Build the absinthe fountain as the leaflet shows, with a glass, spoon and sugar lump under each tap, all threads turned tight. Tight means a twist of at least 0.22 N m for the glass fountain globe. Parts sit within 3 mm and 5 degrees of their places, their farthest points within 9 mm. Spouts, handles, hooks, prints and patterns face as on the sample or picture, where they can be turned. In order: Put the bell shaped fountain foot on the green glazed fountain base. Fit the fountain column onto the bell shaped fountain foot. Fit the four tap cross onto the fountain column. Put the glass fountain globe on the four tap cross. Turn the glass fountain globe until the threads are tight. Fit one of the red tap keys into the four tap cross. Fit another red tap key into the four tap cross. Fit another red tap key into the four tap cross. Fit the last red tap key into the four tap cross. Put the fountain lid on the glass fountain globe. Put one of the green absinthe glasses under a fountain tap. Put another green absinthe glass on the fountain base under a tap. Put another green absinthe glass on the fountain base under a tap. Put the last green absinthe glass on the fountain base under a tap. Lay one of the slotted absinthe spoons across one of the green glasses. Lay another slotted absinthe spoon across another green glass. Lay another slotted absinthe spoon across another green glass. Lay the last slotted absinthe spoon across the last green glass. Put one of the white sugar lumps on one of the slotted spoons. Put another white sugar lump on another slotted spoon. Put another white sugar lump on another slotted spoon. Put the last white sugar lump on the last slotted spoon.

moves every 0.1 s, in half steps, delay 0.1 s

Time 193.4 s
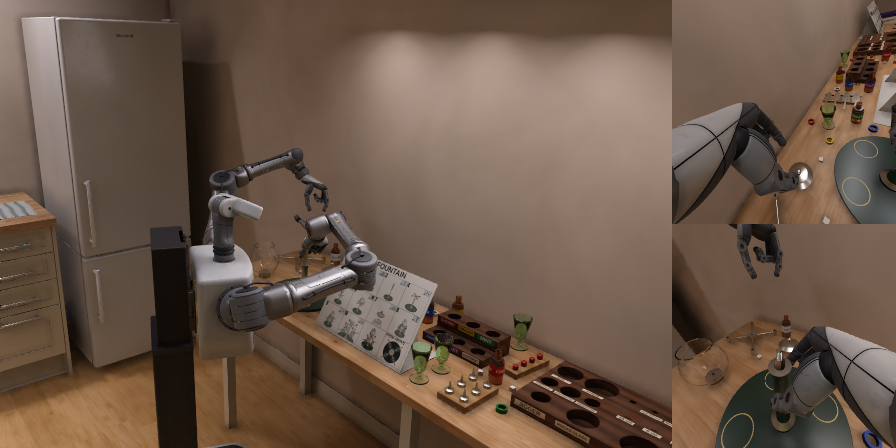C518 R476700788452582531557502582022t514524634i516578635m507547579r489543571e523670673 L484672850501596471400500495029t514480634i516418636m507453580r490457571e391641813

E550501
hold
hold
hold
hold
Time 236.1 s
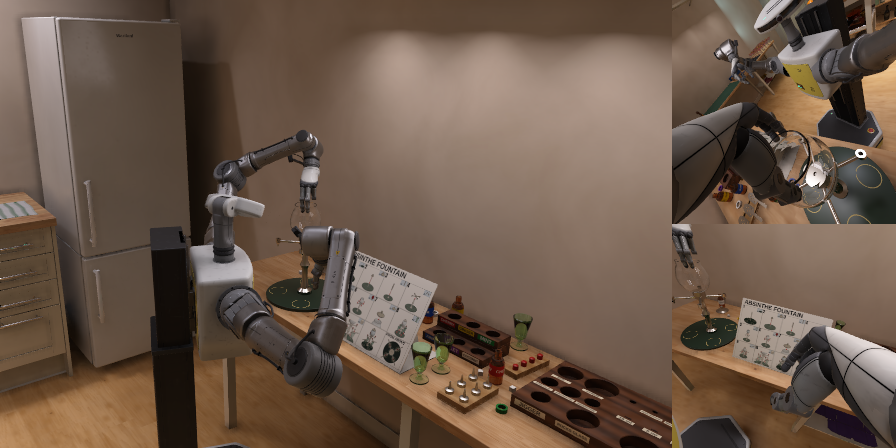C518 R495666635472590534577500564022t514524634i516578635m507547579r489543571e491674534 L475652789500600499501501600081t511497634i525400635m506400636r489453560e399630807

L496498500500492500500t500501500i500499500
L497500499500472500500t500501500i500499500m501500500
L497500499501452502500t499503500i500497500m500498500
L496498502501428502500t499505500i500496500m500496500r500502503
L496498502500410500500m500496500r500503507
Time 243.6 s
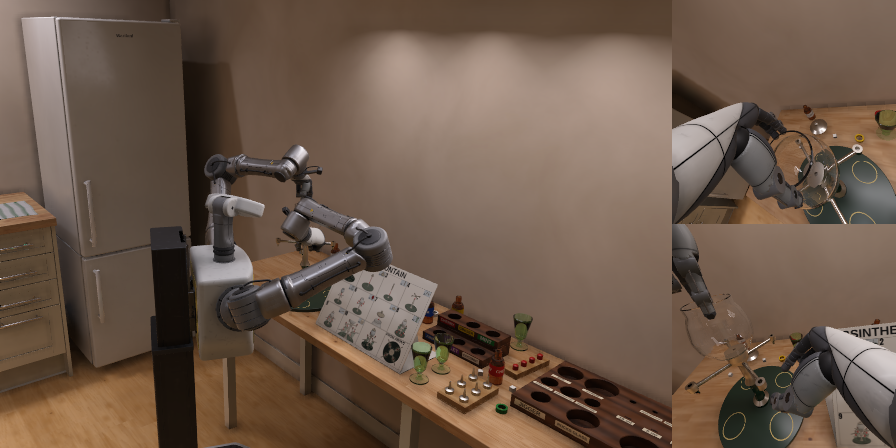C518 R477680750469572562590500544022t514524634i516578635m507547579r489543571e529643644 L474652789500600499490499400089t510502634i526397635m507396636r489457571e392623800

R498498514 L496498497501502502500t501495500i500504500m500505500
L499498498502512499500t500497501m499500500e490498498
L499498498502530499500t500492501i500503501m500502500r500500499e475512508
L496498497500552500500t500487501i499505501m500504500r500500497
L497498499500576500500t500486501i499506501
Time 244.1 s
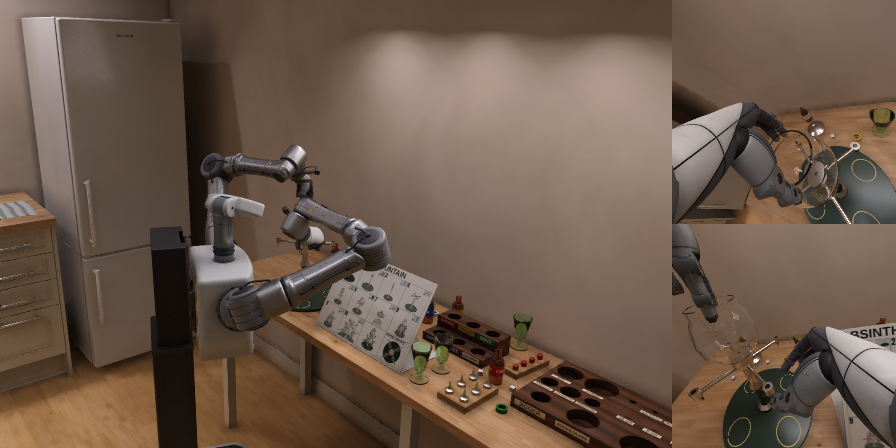C518 R477680754469571564590500544022t514524634i516578635m507547579r489543571e528644648 L474652789500600500476500403081t511499634i526401636m507401636r489457570e389621799

L497498499499592498500t500487500i499509500m500504499r500500497
L497500499499598498500t500487500r500500497
L497498499500600500500t500488500m500504500r500500497
L496498497500600500500t500488500r500500497
L496498497499600498500t500489500r500499497
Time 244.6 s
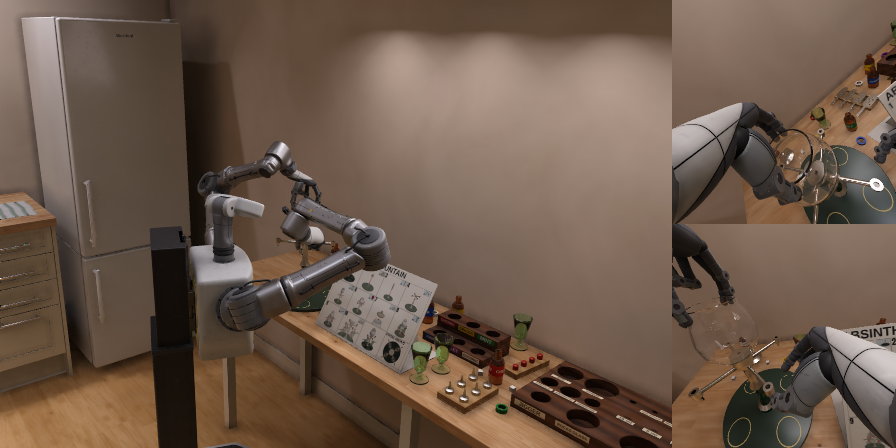C518 R477680754469571564590500544022t514524634i516578635m507547579r489543571e528644648 L474652789499600500407499464079t511496634i526400635m507401635r489457565e381646814

L496498497499600498500t499490501r500499497
L496498497499600498500t499491501i500509501
L496498495498600501500t499491500i500511501r500499498
L496498495498600501500t499491500m500506500
L494498496499600498500t499491500r500499499
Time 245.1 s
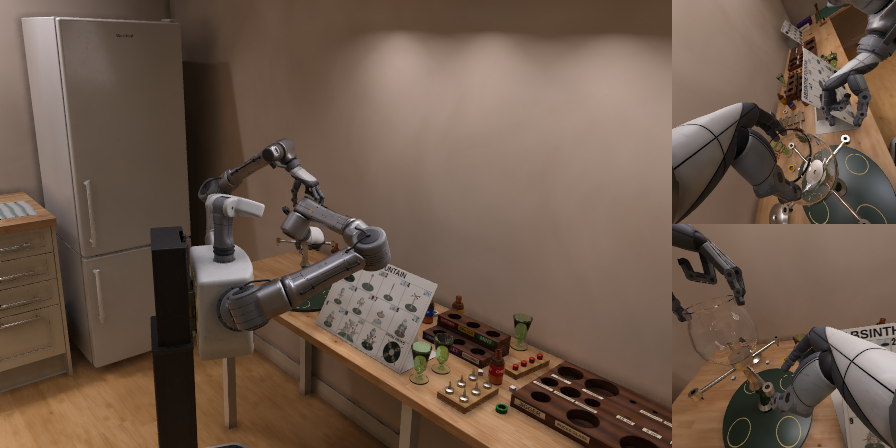C518 R477680754469571564590500543022t514524634i516578635m507547579r489543571e528644648 L475652789499600500411499546079t511495634i526399635m507400636r489455561e382650815

L494498496499600498500t499491500m500507500r500498499e533426468
L494498496500600500500t499491500
L495498498498594501500t498492500
L495498498498580501500t498492500m500508499e569460482
L497498499498560501500t498491500e563494500
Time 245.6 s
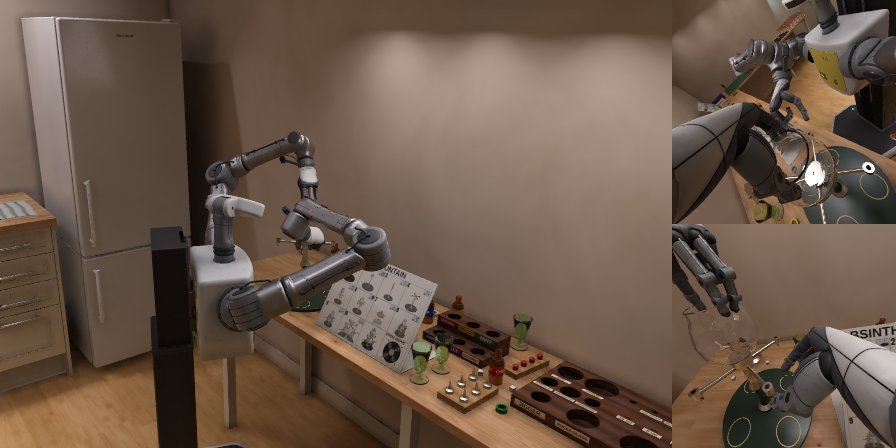C518 R477680754469571564590500544022t514524634i516578635m507547579r489543571e528644648 L474652789501600500481500598079t511495634i526400635m507400636r489453560e391631807

L496498500498532501500t498490500
Lt498490500
R496498497 Lt498490500
Lt498490500
R497500499 Lt499494500i500506500m500504500
R495508507 L497498499t500498500i500501500m500501500
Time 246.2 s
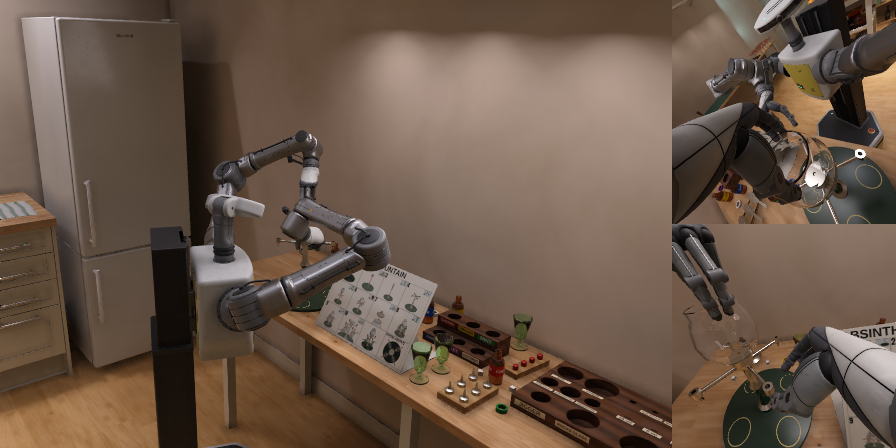C518 R477680754469571564590500544022t514524634i516578635m507547579r489543571e528644648 L474652789501600499501501600079t511496634i526401636m507401635r489453560e398631807

R491516513 L498498496t500501500i500499500m500499500
R489522519 L498498496500498500500
R490524521499498498500 L498498496501490502500t500501500i500499500m500499500
R492520515 L498496496501470502500t500501500i500499500m500499500
R492514511 L498496496500448500500t499503500i500496500m500496500
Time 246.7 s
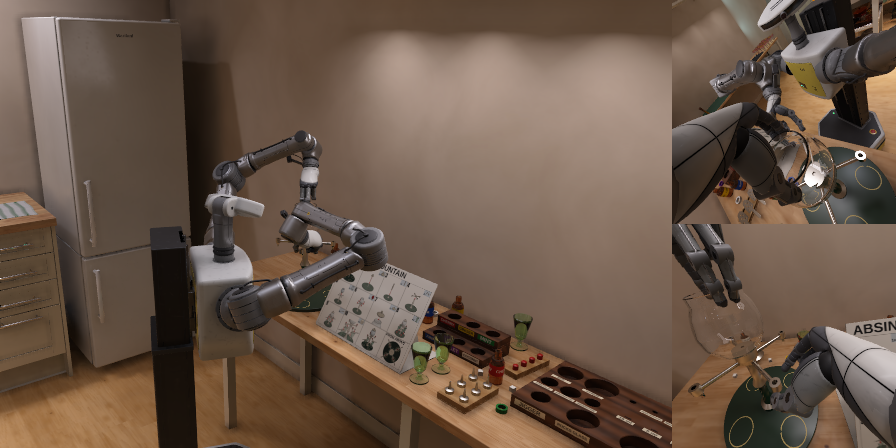C518 R474686759469571563590500545022t514524634i516578635m507547579r489543571e527647654 L474652789499600500490500600083t511498634i526399635m507398635r489453560e396631807

R493510508 L496498497500424500500t499504500m500496500
R494508505t500501500i500498500 L496498497500408500500m500497500r500502504
Rt501504500i500495500 L498498496499402498500t500502500r500503507
L500498496501400497500r500503507
Ri500495500 L500498496502400499500t500501500r500501506
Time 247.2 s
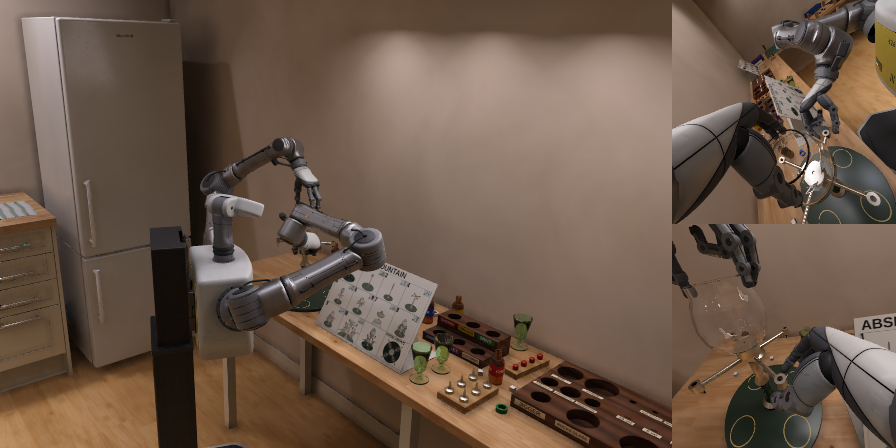C518 R473688761469571563590500544017t515527634i516574635m507547579r489543571e526648656 L474653789499600500420500560091t510502634i526395635m507395635r489456567e383646814

Rt500503501i500495500 L498496496500402500500r500500504
Ri500495500 L498496496499402498500r500500503
Rt500504500i500495500 L497498495502400499500
Rt501505500i500495500 L497498495503400501500
Rt501505500i501494500 L500498496503400501500
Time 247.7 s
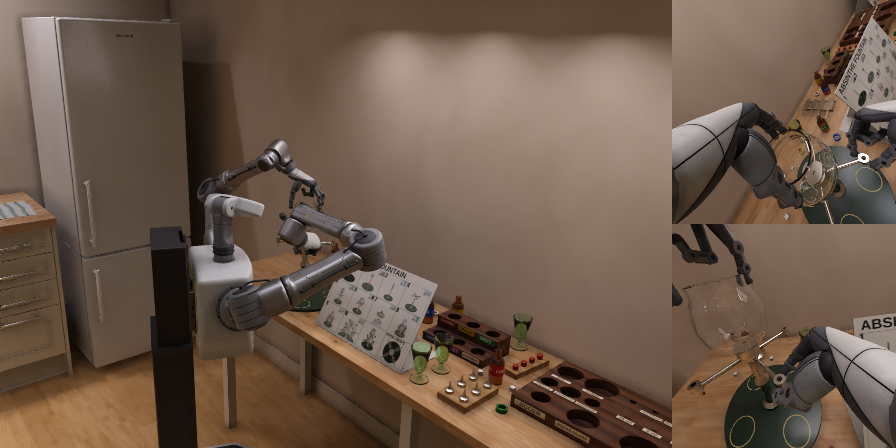C518 R474688761469571563590500544010t515531634i517568636m507547580r489543571e527648656 L474653789499600499402499481092t510503634i526395635m507395635r489457571e381649815

Rt501505500i501494500 L498498496502400499500e527444478
Rt500502499i500498499 L498498496502400499500
Rt501506498i501494498m500500499r500500499 L499498498501400502500
Rt501511496i502489496m500500497r500500497 L499496498502406504500
Rt501513496i502487496m500500496 L500498496502422504500e533424448
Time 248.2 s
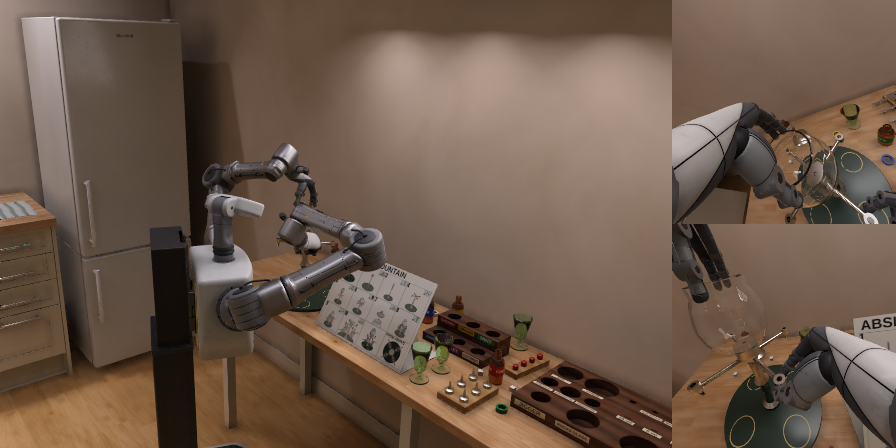C518 R474688761469571563590500544005t516534634i517564636m507547578r489543570e526648656 L475652789500600498465498406092t510503634i526395635m507395635r489457571e390630805

Rt501512497r500500497 L498498496503442501500t500498500i500502500m500502500e519434448
Rt501512497m500500497r500500497 L496496497503468501500t501496500i500505500m500505500
Rt501512497m500500497r500500497 Li500505500e500482482
Rt501512497m500500497r500500497 L497498499500502500500t501496500i500505500m500505500
Rt501513497m500500497r500501497 L498498496500512500500t500499500i500501500m501500500e490498498
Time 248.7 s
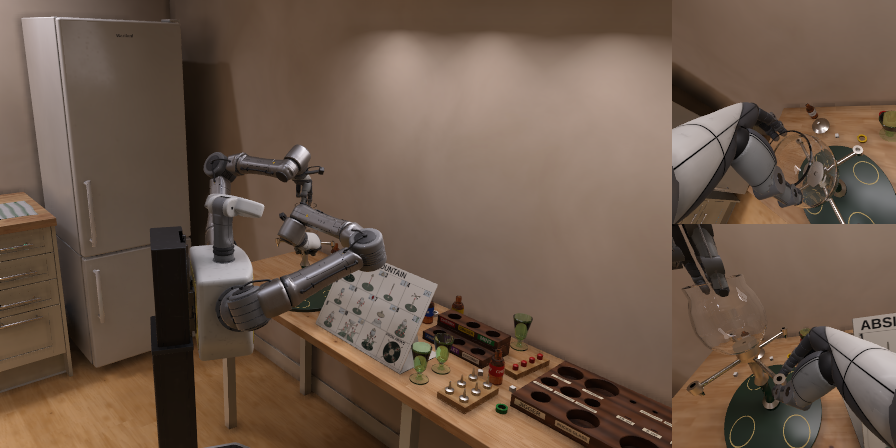C518 R474688761469571563590500544005t516535634i517564635m507547573r489544565e526648657 L474652789500600499491499400083t510500634i526401635m507400635r489457571e392620798

Rt501513496m500500497r500501497 L498498496502530499500t500495501i500502501m500501500r500500499e477510507
Rt501513496m500500497r500501497 L498496496502552499500t500489501i500504501m500503500r500500497
Rt501512496m500500497r500501498 L496498497500576500500t500487501i499506501m500506500
Rt501512496m500501498 L497500499500592500500t500488500i499507500r500500497
Rt501512496m500501498r499502499 L497498499499598498500t500488500i499508500r500500497
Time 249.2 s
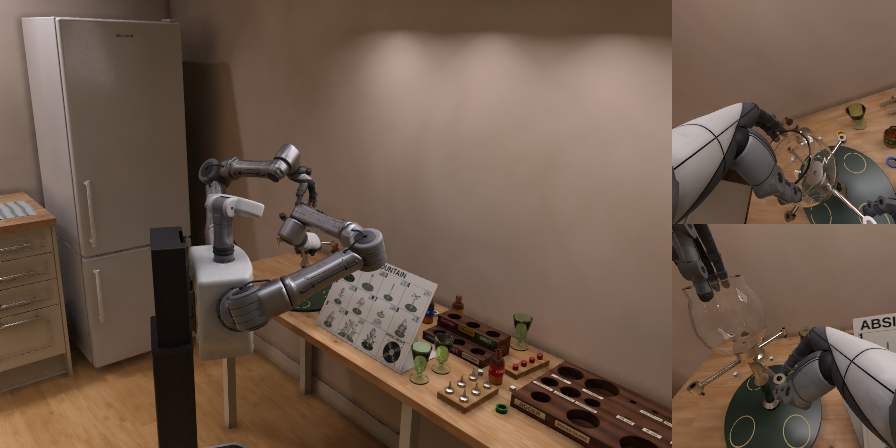C518 R474688761469571563590500544005t516535634i517564636m507547569r489545561e526648657 L475652788500600500447499415080t511497634i526401636m507402636r489456568e386628803

Rt501512496 L497498499499600498500t500488500r500500497
Rt501512497 L497498499499600498500t500488500r500500497
Rt501512497 L496498497500598500500t500488500r500499497
Rt501512497 L496498497500600500500t500489500r500499497
Rt501512496 L497498499497600499500t500489501r500499497
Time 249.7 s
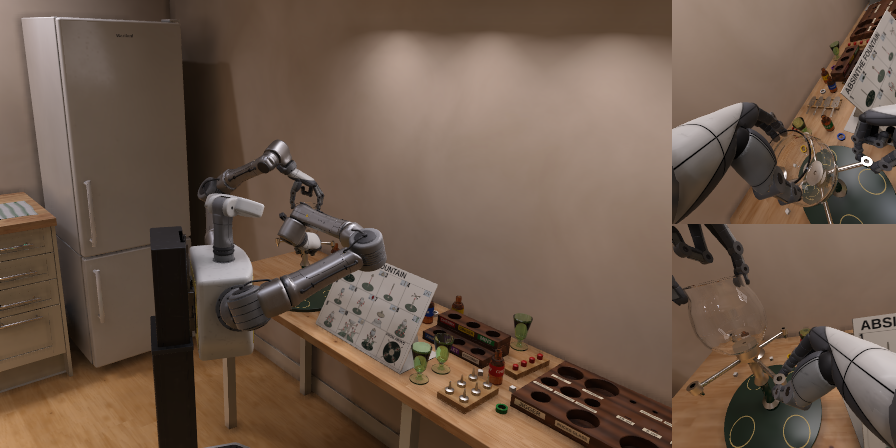C518 R474688761469571563590500544005t516535634i517564636m507548568r488547560e526648656 L475652788499600500400499492079t511496634i526400635m507401636r489456563e381649815

Rt501512496 L497498499497598499500t499489501m500505500r500499498
Rt501512496 L496498497500598500500t499490501
Rt501512497 L496498497500600500500t499490500r500498499e518436473
Rt501512497 L496498497498600501500t499490500
Rt501512497 L496498497498600501500t499490500
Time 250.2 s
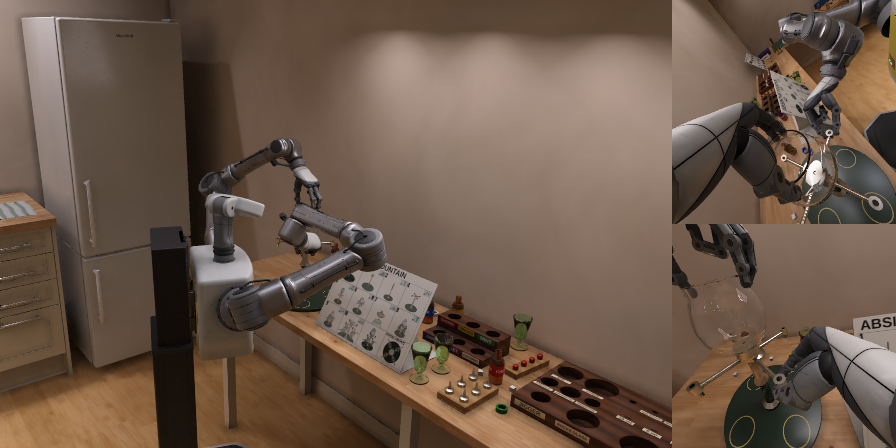C518 R474688761469571563590500544005t516534634i517564636m507548568r488547560e526648656 L475653789500600501434500575079t511496634i525400635m506401636r489454560e383643812

Rt501513496 L498498496498596501500t499490500m501506499e567430465
Rt501513496 L498498496498580501500t499491500e571466485
Rt501513496 L498498496498560501500t499490500e560494500
Rt501513496 L497498499500532500500t498490500m501505500
Rt501513496 L496498497t498490500
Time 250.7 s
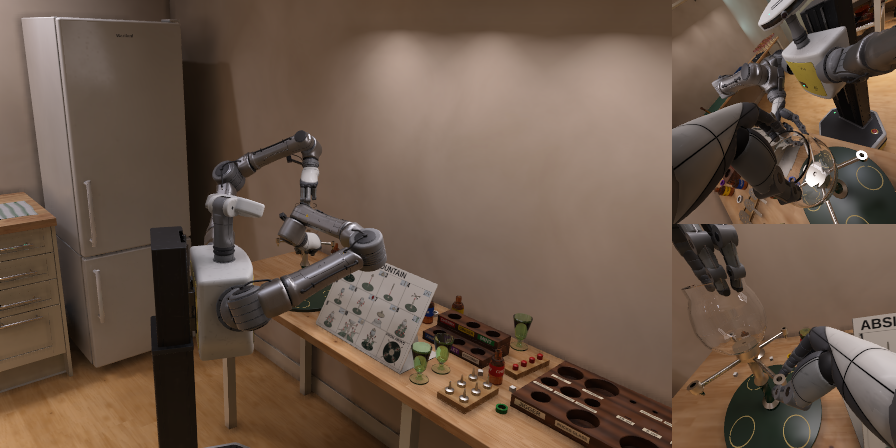C518 R474688761469571563590500544005t516534634i517564635m507548568r488547560e526648657 L475652789501600499501501600078t511496634i525402635m506401635r489453560e399631807

Rt501513496 Lt498490500
Rt501513496 Lt498490500
Rt501513496 Lt498490500
Rt501513496 Lt498490500
Rt501513496 Lt498490500
R498496496t501513496 Lt497490500
Rt501513496 Lt497490500i500506500
Rt501513496 Lt497491500
Rt501513496 Lt497491500
Rt501513496 Lt497492500i500505501m501504500
Rt501513496 Lt499496500i500502500m500502500
Rt501513496 L498498496t500501500i499500500m500499500
Rt501513496 Li500499500
Rt501513496 L498500496500496500500m500499500
Rt501513496 L498498496500480500500t500501500i500499500m500499500
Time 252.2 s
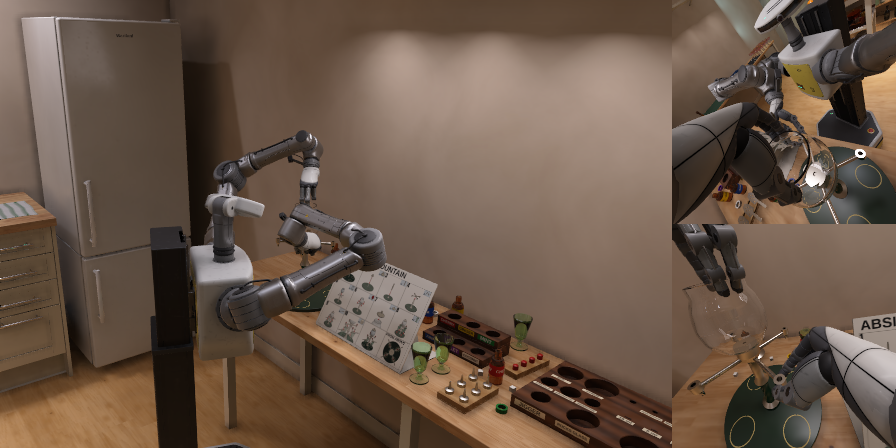C518 R474688761469571563590500544005t516534634i517564636m507548568r488547560e526647656 L475652789500600499501501600081t511498634i525400635m506400635r489453560e399630807

Rt501513496 L498498496500458500500t500502500i500498500m500498500
Rt501513496 L496498497500434500500t499505500i500495500m500495500r500501502
Rt501513496 L496498497500414500500t499505500r500502505
Rt501513496 L496498497500406500500t500503500r500501506
Rt501513496 L498498496500402500500r500501506
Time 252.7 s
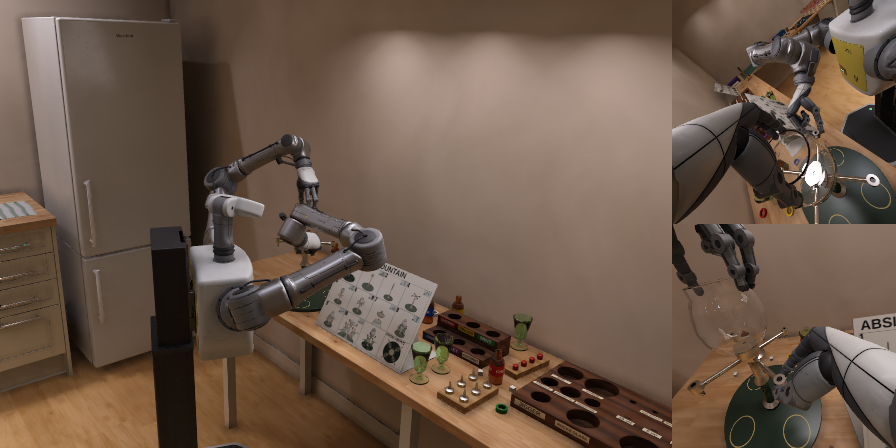C518 R474688761469571563590500544005t516535634i517564636m507548568r488547560e526648656 L475653789499600500447500585092t510503634i525395635m506395635r489455564e389638810

Rt501513496 L499496494500400500500r500501505
Rt501513496 L499496494501400497500r500502504
Rt501513496 L498496496501400497500r500501503
Rt501513496 L498498496502400499500
Rt501513496 L497498495502400499500
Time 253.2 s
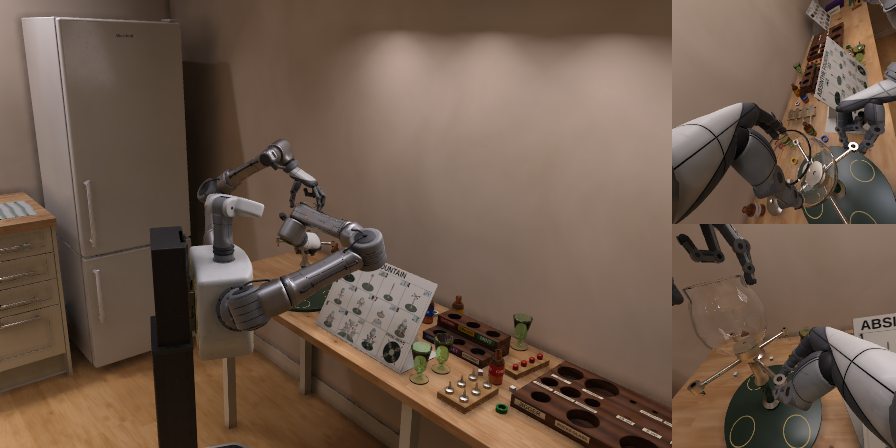C518 R474688761469571563590500544005t516535634i517564636m507548568r488547560e526648656 L475653789499600499400500508092t510503634i525395635m506395635r489457571e381650815

Rt501513496 L499496494502402499500
Rt501513496 L498496496501402502500
Rt501513496 L498498496501400502500e533434472
Rt501513496 L500498496503400501500
Rt501513496 L500500496503402501500
